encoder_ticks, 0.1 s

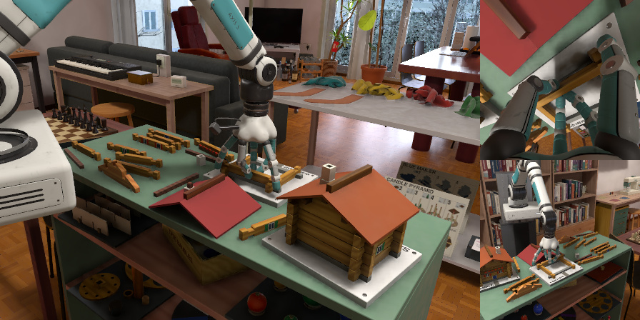R joints -8 41 99 0 41 -12, 606 80 46, -1 0 -100, 94 35 -1, 13, tips 0 -15 146, 89 -29 145, 7 12 146, -8 12 146, -89 -29 145. Torso joints 722. Base. Camera 87 -694 470, 49 78 -39, 85 -52 3
1954,2509,3170,2047,2519,1910,13,0,-15,146,89,-29,145,7,12,146,-8,12,146,-89,-29,145,722,0,0,2048

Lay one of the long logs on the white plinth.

1954,2510,3170,2047,2518,1910,16,0,-17,146,89,-29,145,9,14,146,-10,14,146,-90,-29,145,722,0,0,2048
